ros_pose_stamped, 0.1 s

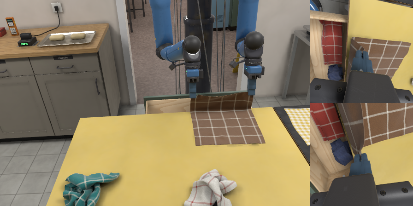R 433 -94 897, 24 0 -97, 97 -3 24, 3. L 439 161 899, 24 -1 -97, 97 -3 24, 2. Base. Camera 1492 -210 1547, -84 -4 -54, -1 100 -7
right_pose: {position: {x: 0.4328, y: -0.0936, z: 0.8968}, orientation: {x: 0.713, y: 0.690, z: 0.086, w: 0.085}}
right_gripper: {position: 0.0026}
left_pose: {position: {x: 0.4395, y: 0.1607, z: 0.8987}, orientation: {x: 0.713, y: 0.691, z: 0.084, w: 0.087}}
left_gripper: {position: 0.0019}
base: {forward: 0.0000, left: 0.0000, turn_left: 0.000}

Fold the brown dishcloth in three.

right_pose: {position: {x: 0.4345, y: -0.0936, z: 0.8956}, orientation: {x: 0.713, y: 0.691, z: 0.085, w: 0.083}}
right_gripper: {position: 0.0051}
left_pose: {position: {x: 0.4412, y: 0.1607, z: 0.8976}, orientation: {x: 0.713, y: 0.691, z: 0.081, w: 0.084}}
left_gripper: {position: 0.0000}
base: {forward: 0.0001, left: 0.0000, turn_left: 0.000}
